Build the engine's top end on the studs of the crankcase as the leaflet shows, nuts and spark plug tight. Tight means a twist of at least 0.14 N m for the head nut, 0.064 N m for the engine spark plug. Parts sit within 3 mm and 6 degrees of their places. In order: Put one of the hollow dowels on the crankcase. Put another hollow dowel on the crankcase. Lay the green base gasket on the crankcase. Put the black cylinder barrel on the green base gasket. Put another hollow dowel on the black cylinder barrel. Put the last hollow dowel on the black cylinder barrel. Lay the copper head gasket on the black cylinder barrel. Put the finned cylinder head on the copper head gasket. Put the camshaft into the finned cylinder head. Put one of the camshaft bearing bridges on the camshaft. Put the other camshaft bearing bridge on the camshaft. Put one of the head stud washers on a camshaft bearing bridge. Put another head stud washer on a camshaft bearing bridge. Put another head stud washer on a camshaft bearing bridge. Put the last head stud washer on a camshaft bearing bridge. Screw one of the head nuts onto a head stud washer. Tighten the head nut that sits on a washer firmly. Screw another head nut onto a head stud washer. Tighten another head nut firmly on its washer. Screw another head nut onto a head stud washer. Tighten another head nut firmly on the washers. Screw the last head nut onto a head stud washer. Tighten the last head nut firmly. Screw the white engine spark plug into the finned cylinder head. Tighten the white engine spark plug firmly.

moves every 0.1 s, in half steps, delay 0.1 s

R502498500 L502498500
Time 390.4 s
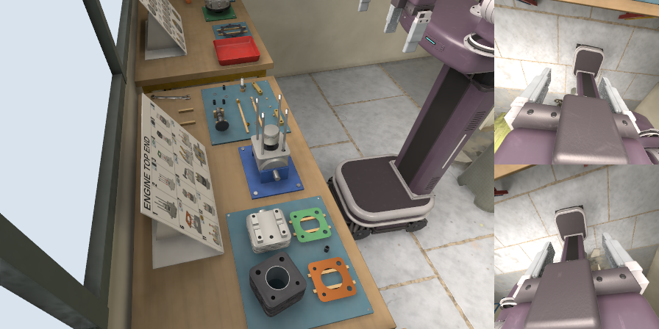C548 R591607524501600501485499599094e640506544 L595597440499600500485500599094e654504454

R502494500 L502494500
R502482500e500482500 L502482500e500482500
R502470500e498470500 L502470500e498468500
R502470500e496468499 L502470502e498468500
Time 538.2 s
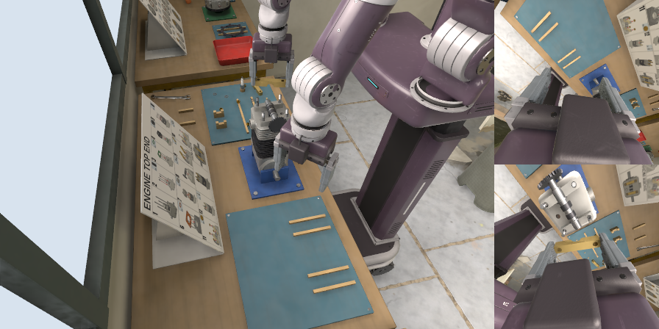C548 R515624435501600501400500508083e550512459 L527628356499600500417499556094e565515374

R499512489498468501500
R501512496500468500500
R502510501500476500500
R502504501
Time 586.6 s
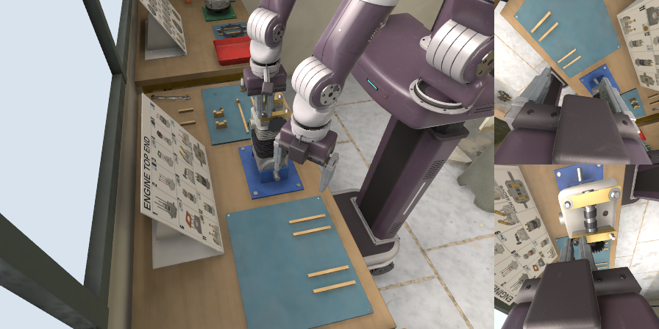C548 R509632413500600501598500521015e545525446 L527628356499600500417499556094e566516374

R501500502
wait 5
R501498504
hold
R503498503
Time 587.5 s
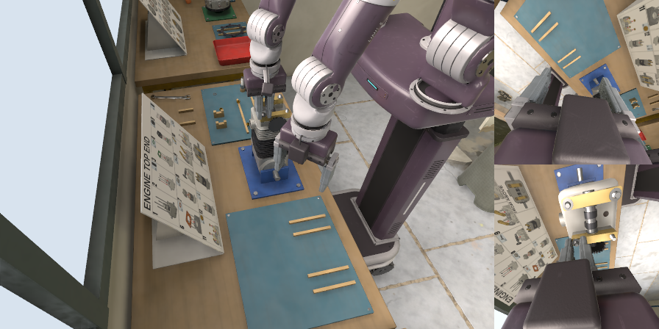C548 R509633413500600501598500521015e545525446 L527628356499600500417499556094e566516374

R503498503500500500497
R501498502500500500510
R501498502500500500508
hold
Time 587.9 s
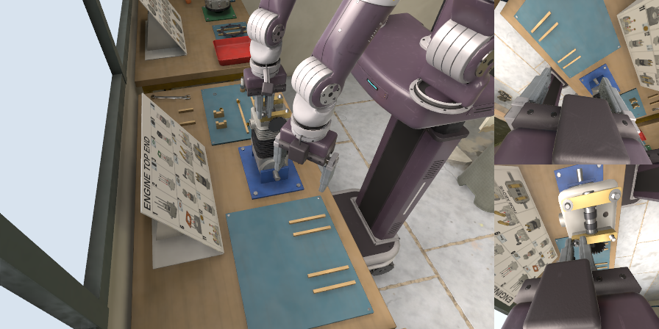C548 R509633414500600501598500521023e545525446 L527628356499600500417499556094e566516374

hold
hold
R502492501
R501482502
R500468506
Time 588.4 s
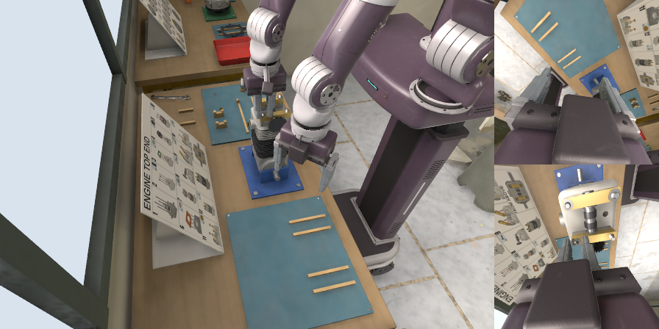C548 R509632413500600501598500521022e545525446 L527628356499600500417499556094e566516374

R498458514
R491460533
R479468554501500498500
R471484577
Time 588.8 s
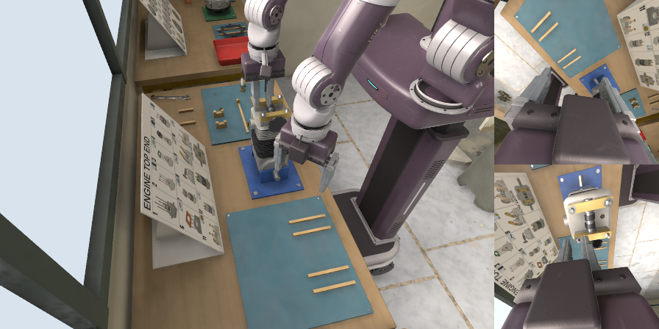C548 R508624418500600501598500521022e547520450 L527628356499600500417499556094e566516374

R465500592
R463516598
R465532596
R466544594e456516534 Le502500501
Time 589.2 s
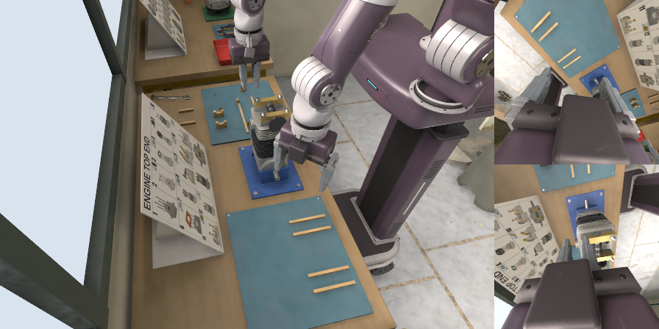C548 R500625437501600500598499521022e543518460 L527628356499600500417499556094e566516374

R466554592
R465558590
R466560588
R465560590
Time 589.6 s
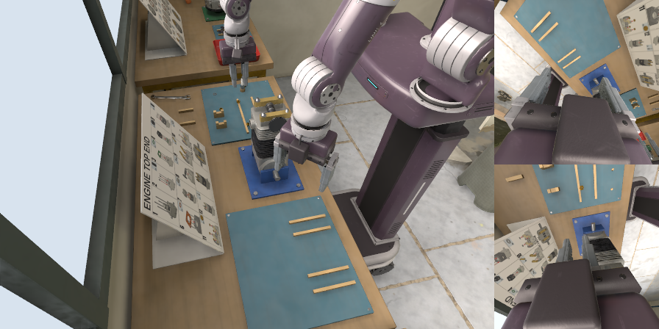C548 R492637456502600500598498521022e533523467 L527628356499600500417499556094e566516374

R467560591
R468558589
R466558588
R465560590
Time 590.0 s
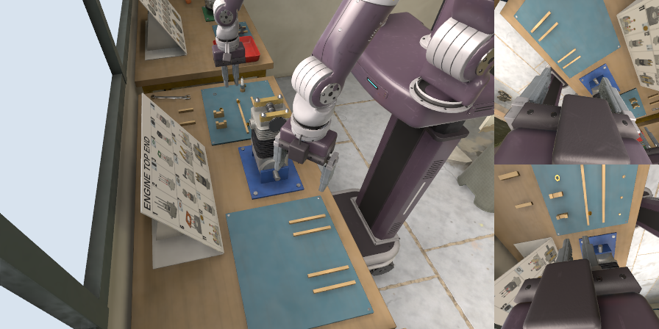C548 R485650475502600500598498521022e524533477 L527628356499600500417499556094e566516374

R466560588
R466560588
R466558588
R467558591
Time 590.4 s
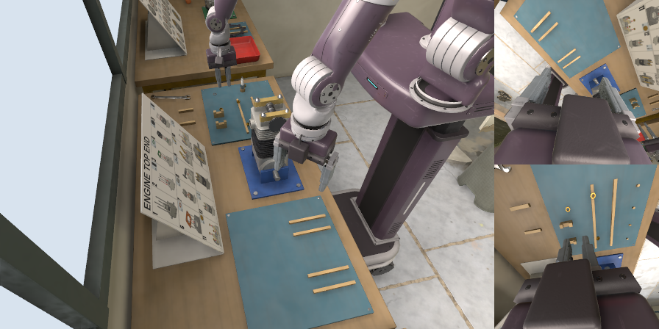C548 R477663494502600500598498521022e516546489 L527628356499600500417499556094e566516374

R466558588
R466560588
R466560586
R470554581
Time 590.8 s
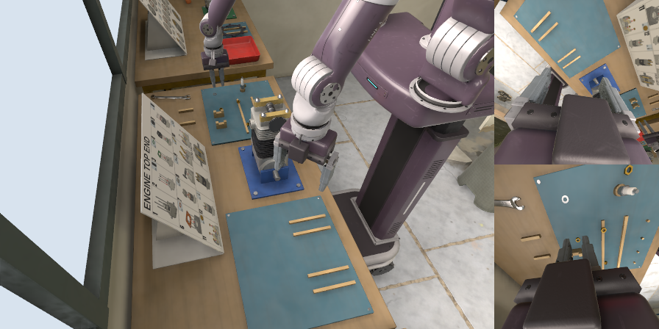C548 R469676513502600500598498521022e511562501 L527628356499600500417499556094e567516374

R473546567
R481532547
R490520530
R496508514
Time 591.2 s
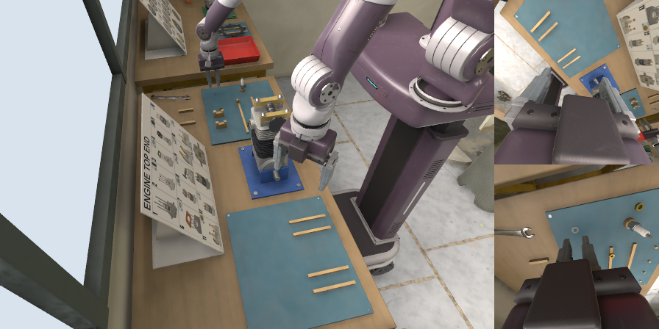C548 R464685526502600500598498521022e511579509 L527628356499600500417499556094e567516374

hold
hold
hold
hold
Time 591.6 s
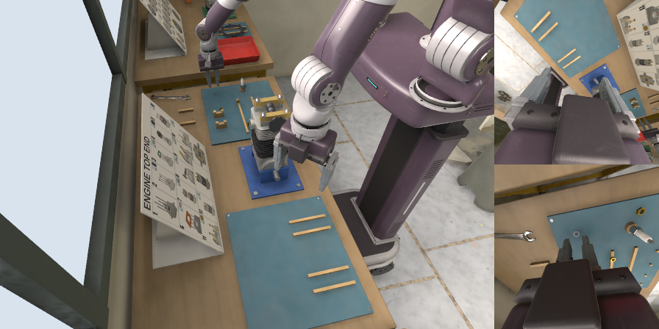C548 R464686527501600500598499521022e511581510 L527628356499600500417499556094e566516374

hold
hold
R501498496
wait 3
R502504501
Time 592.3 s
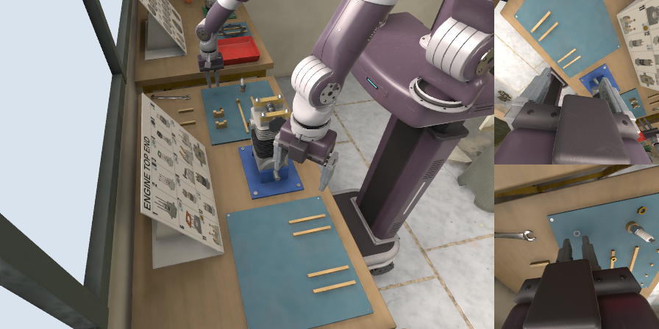C548 R463686527501600500598499521022e511581510 L527628356499600500417499556094e566516374

R502512499
R502524499
R502534499500502500500
R502536501
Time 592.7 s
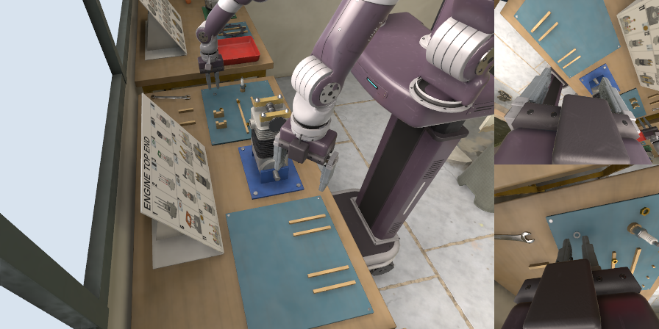C548 R463689527502600500598498521022e511585510 L527628356499600500417499556094e566516374

R502532501499500502500
R502522499
R502510499
R502504499
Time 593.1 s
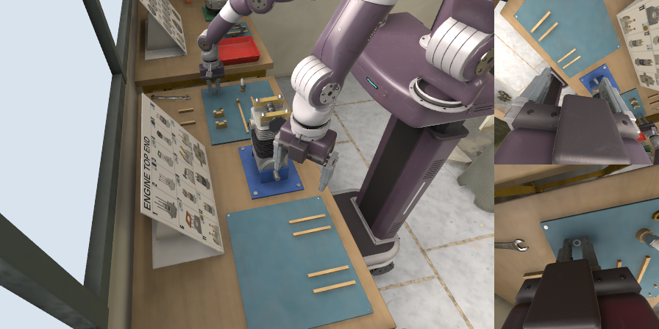C548 R463696527501600500598499520022e512593510 L527628356499600500417499556094e566516374

hold
hold
hold
R502500501500500500497
hold
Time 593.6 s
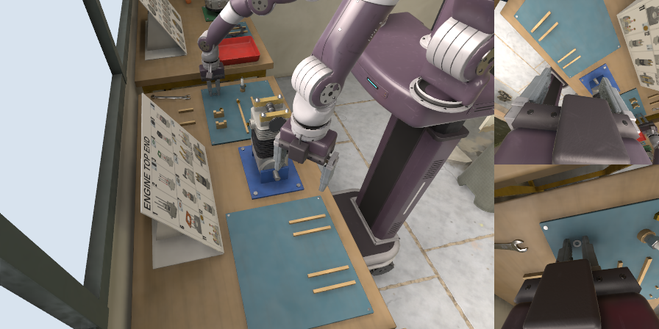C548 R463696527501600500598499520022e513594509 L527628356499600500417499556094e566516374

R502500499500500500497
hold
R502500499500500500497
hold
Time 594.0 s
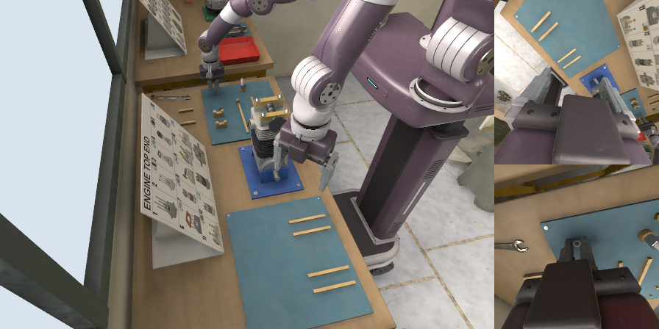C548 R463696527501600500598499520016e513594509 L527628356499600500417499556094e566516374

R502500499500500500497
hold
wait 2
R505492495
R509482488
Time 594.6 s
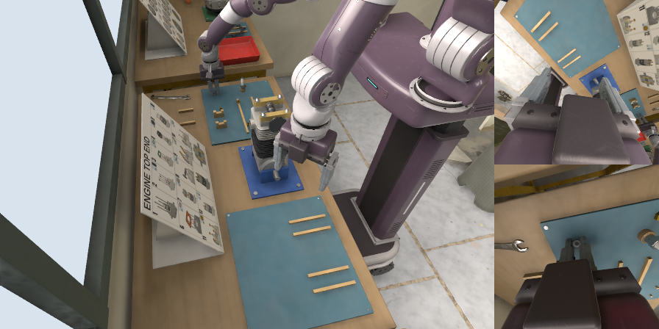C548 R463696527501600500598499520014e513594509 L527628356499600500417499556094e566516374

R515466475
R526452457
R537438442
R542430429
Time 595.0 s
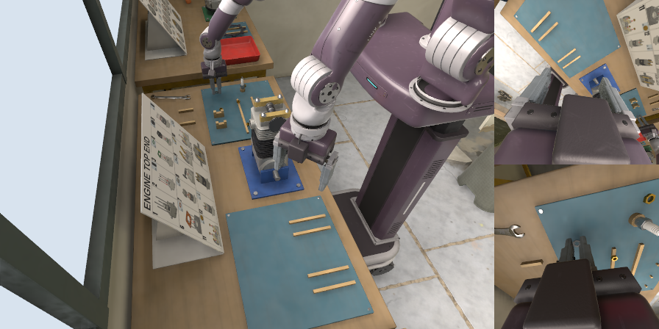C548 R467689520500600500598499520014e511582507 L527628356499600500417499556094e566516374

R544428423
R546430423
R546430423
R546430423
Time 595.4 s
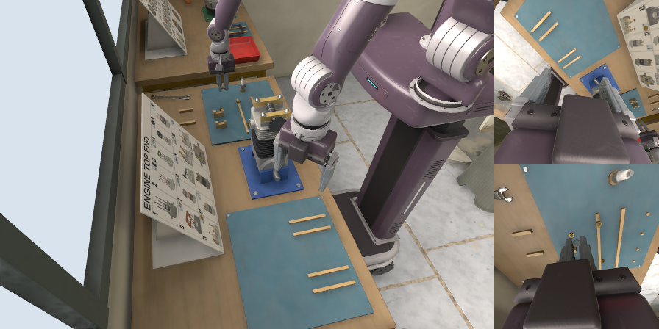C548 R476674504500600501598500520014e513560498 L527628356499600500417499556094e566516374

R546430423
R546430423
R546430423
R546432423
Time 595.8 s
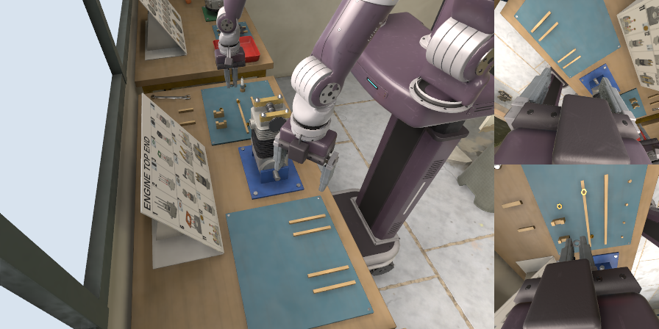C548 R486659488500600501598500520014e519543487 L527628356499600500417499556094e566516374

R544430423
R546430423
R546430423
R546430423
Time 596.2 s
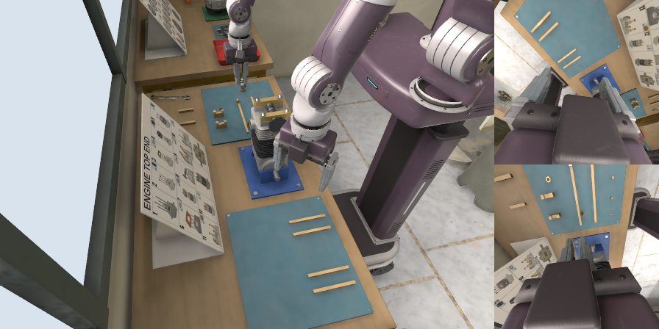C548 R495644471500600501598500520014e529528477 L527628356499600500417499556094e566516374

R543432425
R545430425
R545430425
R546434423
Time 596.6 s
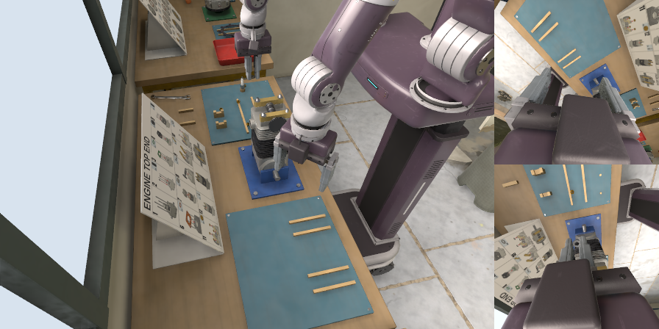C548 R505630455500600501598500520014e542517470 L527628356499600500417499556094e566516374

R547444419
R550456416
R551470412
R551486410
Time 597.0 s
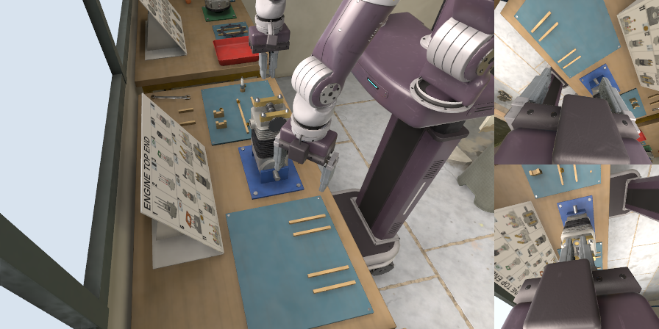C548 R514619438500600501598500520014e553511464 L527628356499600500417499556094e566516374

R550504414
R546518423
R534532445
R520542466
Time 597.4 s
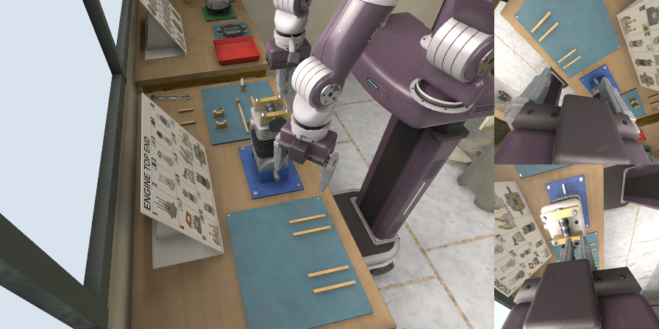C548 R524621420500600502598500520014e557513455 L527628356499600500417499556094e566516374

R511540484
R505530495
R502514501
hold
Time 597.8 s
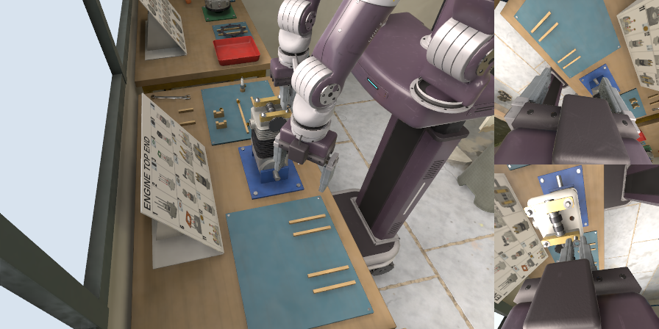C548 R526629417501600501598499520014e555517449 L527628356499600500417499556094e566516374

hold
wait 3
R501500502
R501500504
hold
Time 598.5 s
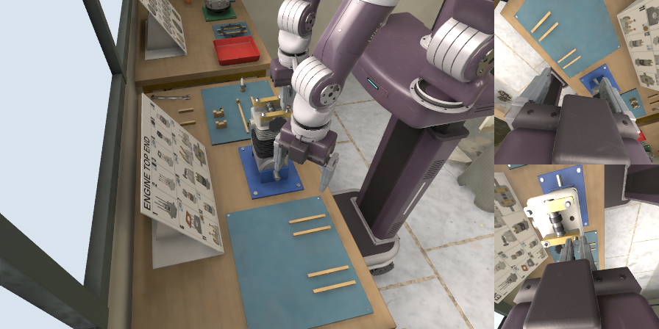C548 R526629417500600501598499520014e555517449 L527628356499600500417499556094e566516374

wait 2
R501500502
hold
R501504502
R501506502
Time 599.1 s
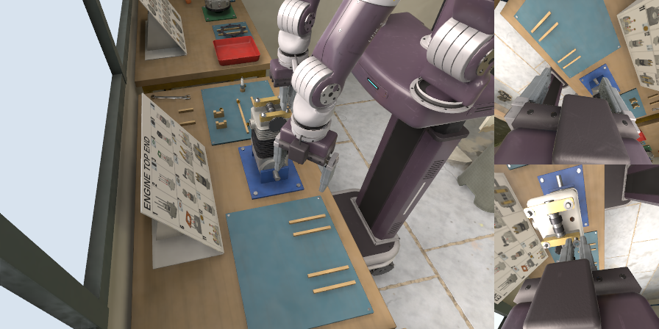C548 R525629417500600501598499520014e555518449 L527628356499600500417499556094e566516374

R501508502
R501510502
R501510502
R501508502
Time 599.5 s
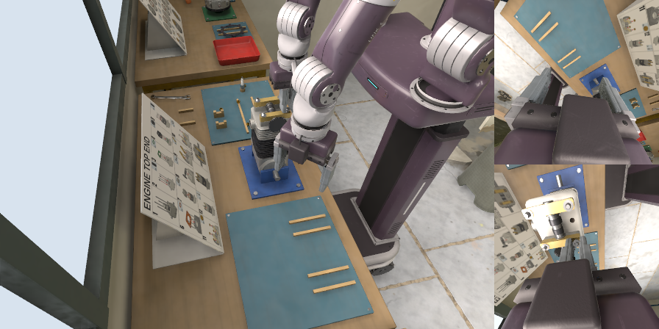C548 R525631417501600501598499520014e554519448 L527628356499600500417499556094e566516374

R501504502
hold
R501500502
hold
hold
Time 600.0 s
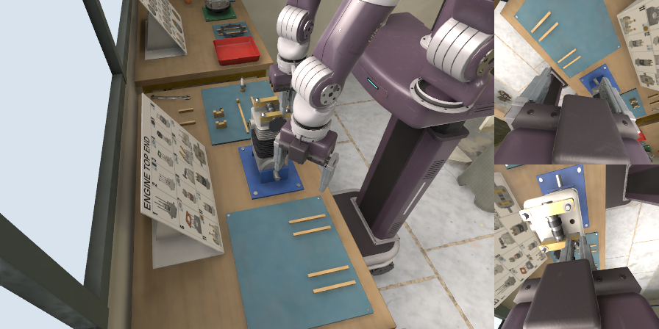C548 R525633417500600501598499520014e553520448 L527628356499600500417499556094e566516374

hold
R501498502500500500508
hold
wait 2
R501494502
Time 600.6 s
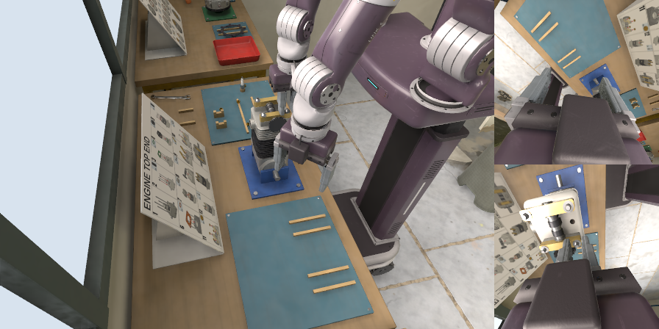C548 R525633417501600501598499520022e553520448 L527628356499600500417499556094e566516374

R501488502
R501478504
R500464506
R495460519500494500500
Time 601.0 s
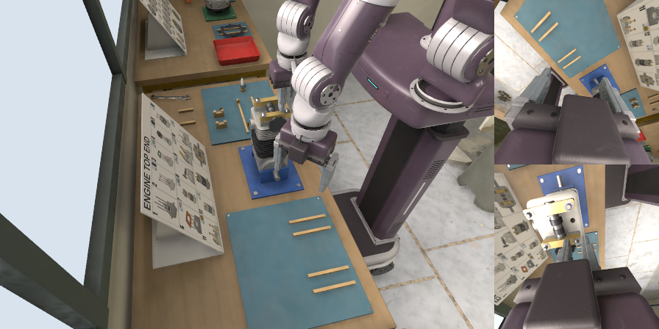C548 R525629418500600501598499520022e554518449 L527628356499600500417499556094e566516374

R488462536500484500500
R481472555500474500500
R475484570500468500500
R470496579500464500500
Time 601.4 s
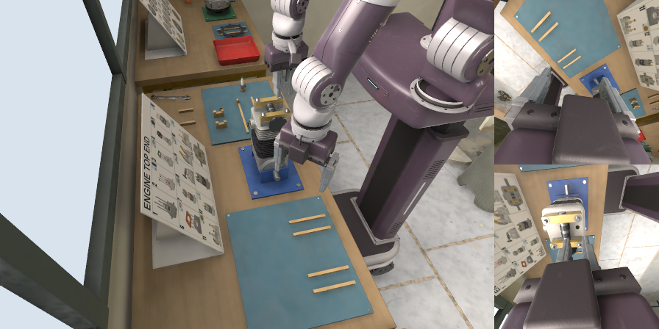C548 R522622426500600500594499534022e556513456 L527628356499600500417499556094e566516374

R467502582502464501500
R470508581502464501504
R473514578501462502500
R475528568501464502500
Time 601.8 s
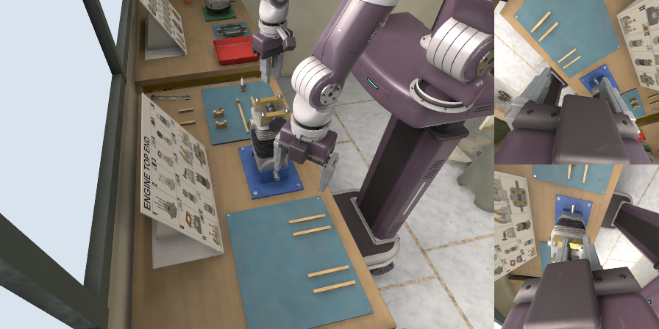C548 R515624443501600500581499558026e553512464 L527628356499600500417499556094e566516374

R478544558502464501500
R482562549502464501500
R485574541502464501500
R486582538501464502500
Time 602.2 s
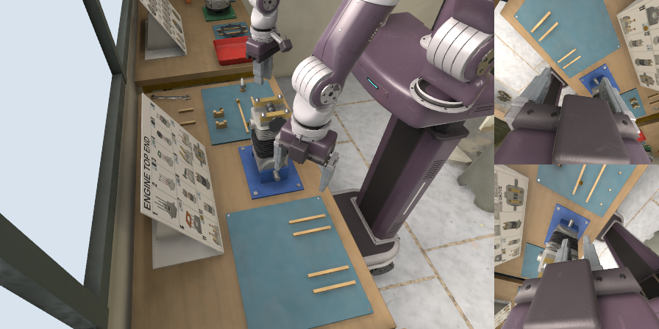C548 R510634455501600500563499578026e545516468 L527628356499600500417499556094e566516374

R488582538501462502500
R488580538501462502500
R488580536499464502500
R488582536499464502500
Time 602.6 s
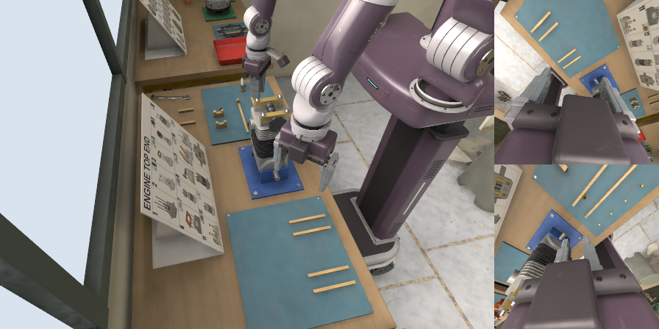C548 R507652462501600500539499592026e533528469 L527628356499600500417499556094e566516374

R488584538501464502500
R488582536501464502500
R488580536499464502500
R489574532499464502500
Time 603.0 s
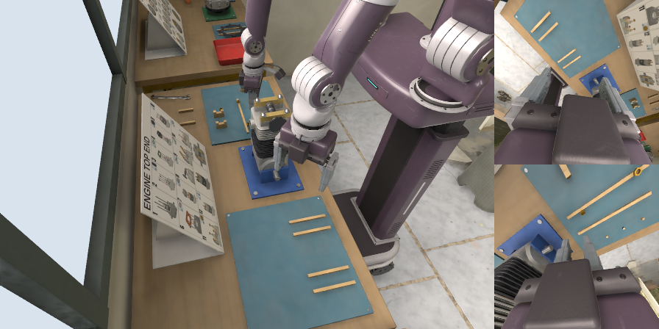C548 R504670470501600500513500599026e523543472 L527628356499600500417499556094e566516374

R490564528501464502500e462560517 Le500502500
R494552523501464502500
R495536517499466502500
R497520510499476502500
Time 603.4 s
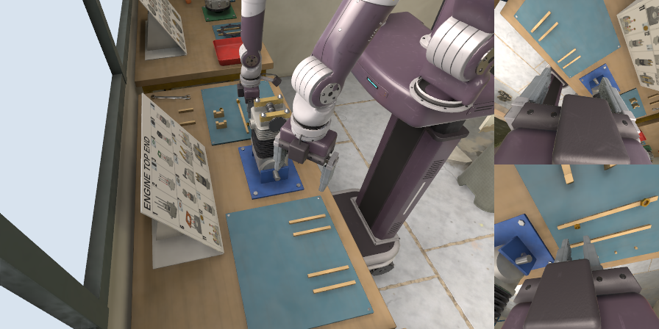C548 R502683475501600500486500599026e515556476 L527628356499600500417499556094e567516375

R501508504
R502502501500498500500
R502498501
hold
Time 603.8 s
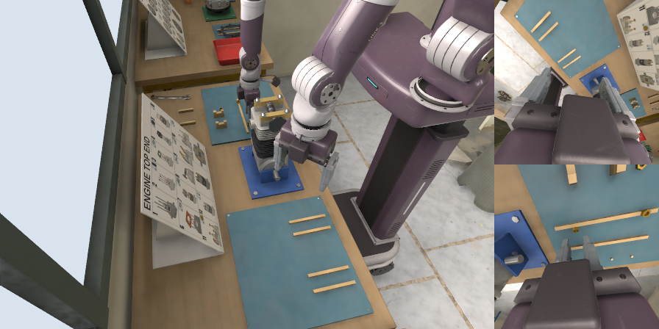C548 R501685476501600500479500598026e514559477 L527628356499600500417499556094e567516375

hold
R502504501
R502510501
R500520500
R502528501
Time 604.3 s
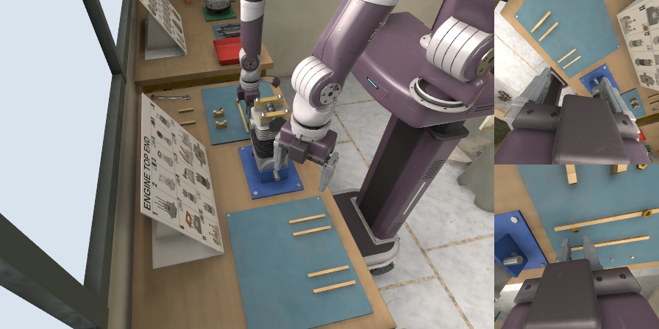C548 R501686476501600500479500598026e514560477 L527628356499600500417499556094e567516375

R502530499
R502530499
R500526500
R502518501
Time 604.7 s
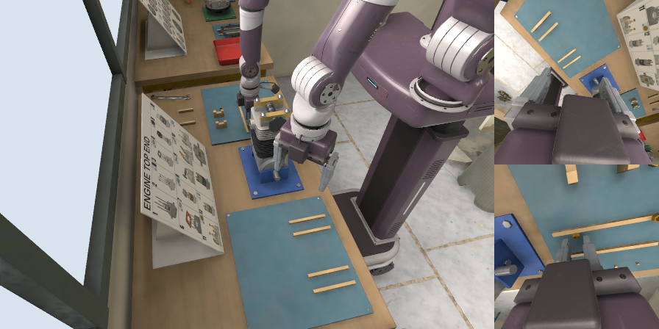C548 R501693476501600500479500598026e513567477 L527628356499600500417499556094e567516375

R502510501
R502504501
hold
hold
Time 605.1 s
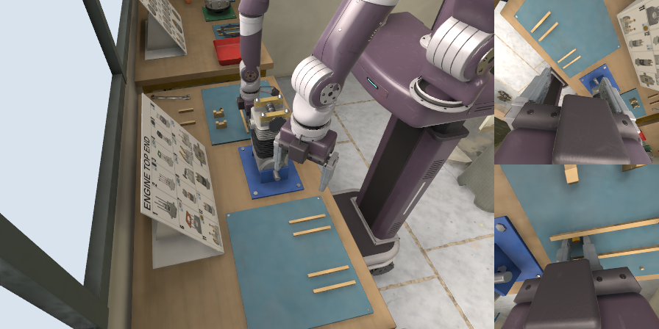C548 R501696476501600500479500598026e513570477 L527628356499600500417499556094e567516375

R502498501500500500497
R502498501500498500496
R502500501500498500497
hold
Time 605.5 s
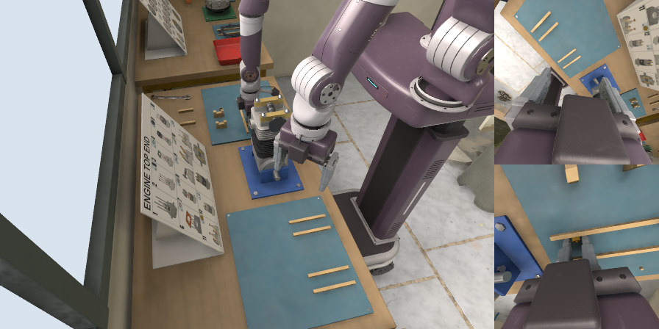C548 R501696476501600500478500598020e513570477 L527628356499600500417499556094e567516375

R500498500500502500497
hold
R502498501500500500497
hold
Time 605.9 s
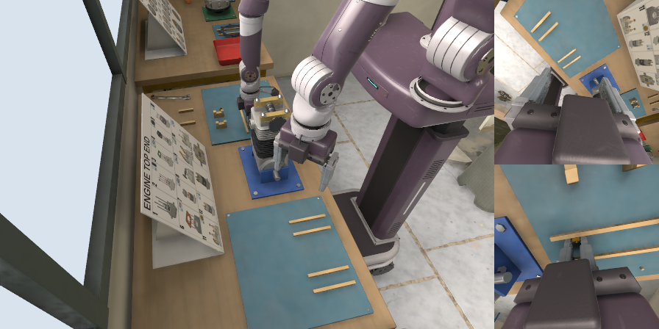C548 R501696476501600500479500598014e513570477 L527628356499600500417499556094e567516375

R502498501499500502497
hold
hold
R504498501
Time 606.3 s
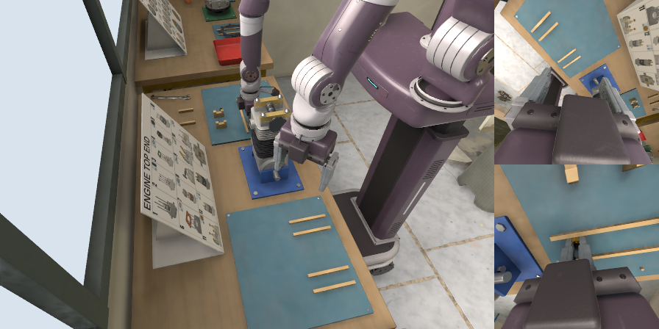C548 R501696476500600500479500598013e513570477 L527628356499600500417499556094e567516375

R506498502
R508498502
R512498503
R514498504
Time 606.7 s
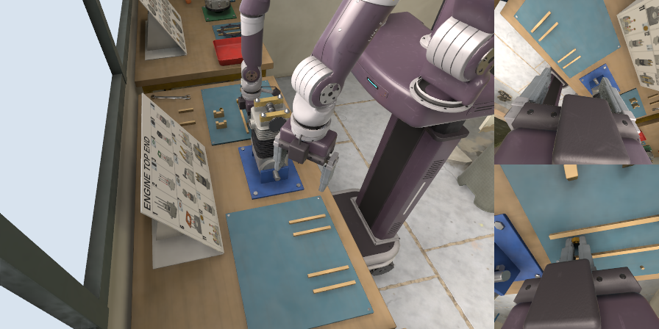C548 R502696476500600500479500598013e513569477 L527628356499600500417499556094e567516375

R514500504
R512500503
R508498500
hold
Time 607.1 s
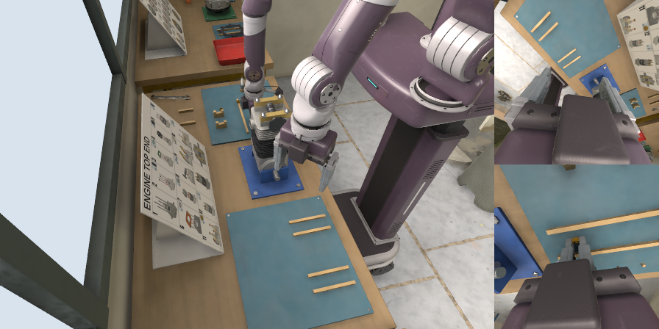C548 R505696477500600500479500598013e514569477 L527628356499600500417499556094e567516375

R504498501500500500512
hold
R502500501
hold
